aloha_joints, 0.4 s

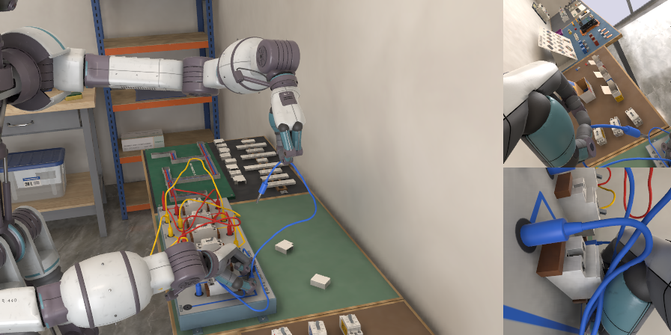R joints 38 37 -46 94 85 -35 -94, 708 -52 54, 69 27 -67, -18 96 20, 0, tips 18 44 132, 28 69 135, 9 56 78. L joints 87 25 -66 78 85 -69 -12, 786 -32 377, 1 -3 -100, -48 88 -4, 0, tips 24 -49 134, 28 -65 136, 9 -56 79. Torso joints 569. Base. Camera 1005 -1167 843, -24 89 -38, 97 24 -4
[1.518, 0.437, -1.153, 1.363, 1.488, -1.207, -0.216, 0.00, 0.024, -0.049, 0.134, 0.028, -0.065, 0.136, 0.009, -0.056, 0.079, 0.661, 0.643, -0.808, 1.642, 1.484, -0.604, -1.642, 0.00, 0.018, 0.044, 0.132, 0.028, 0.069, 0.135, 0.009, 0.056, 0.078, 0.569, 0.000, 0.000, 0.000]

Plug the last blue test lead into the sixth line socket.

[1.527, 0.438, -1.150, 1.367, 1.487, -1.210, -0.212, 0.00, 0.029, -0.072, 0.119, 0.033, -0.044, 0.120, 0.009, -0.056, 0.079, 0.664, 0.646, -0.808, 1.649, 1.473, -0.606, -1.633, 0.00, 0.027, 0.066, 0.120, 0.032, 0.048, 0.122, 0.009, 0.056, 0.078, 0.568, 0.000, 0.000, 0.000]
